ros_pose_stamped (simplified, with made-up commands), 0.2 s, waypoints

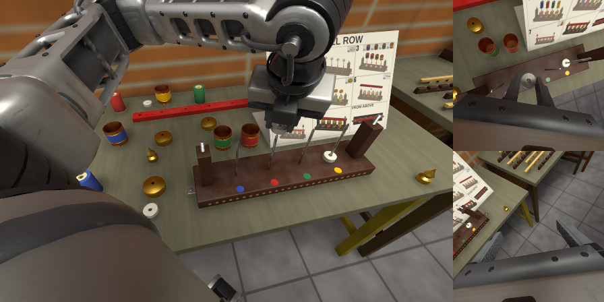R 412 -339 1019, 70 10 -71, 15 -99 0, 110. L 400 153 932, 38 14 -91, 35 -94 0, 29. Base. Head 38 47. Camera 103 50 1169, 54 43 -73, 62 -78 0
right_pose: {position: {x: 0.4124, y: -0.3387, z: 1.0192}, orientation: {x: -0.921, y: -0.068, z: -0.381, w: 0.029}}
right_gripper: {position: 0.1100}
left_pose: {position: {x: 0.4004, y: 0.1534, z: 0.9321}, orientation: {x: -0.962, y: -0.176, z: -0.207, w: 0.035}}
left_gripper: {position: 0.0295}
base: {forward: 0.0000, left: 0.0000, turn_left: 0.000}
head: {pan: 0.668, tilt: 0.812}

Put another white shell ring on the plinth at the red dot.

left_pose: {position: {x: 0.3996, y: 0.1528, z: 0.9261}, orientation: {x: -0.962, y: -0.176, z: -0.207, w: 0.035}}
left_gripper: {position: 0.0236}
